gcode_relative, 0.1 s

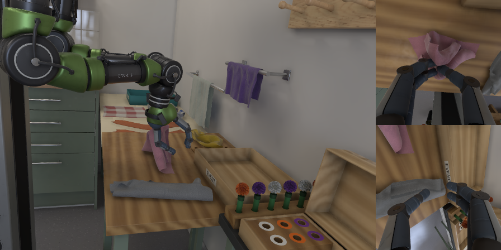R 403 -86 137, 54 1 -84, 84 -8 54, 33, tips 0 -26 146, 12 24 147, -12 24 147. L 368 134 123, 6 3 -100, 3 -100 -3, 0, tips 0 7 143, 12 -8 145, -12 -8 145. Camera 199 -919 455, 25 93 -28, 97 -23 10

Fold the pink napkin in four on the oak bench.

T1 G91 G1 X0.0 Y0.0 Z0.0 A0.0 B0.0 C0.0 S32.7
T2 G91 G1 X-0.8 Y1.3 Z5.5
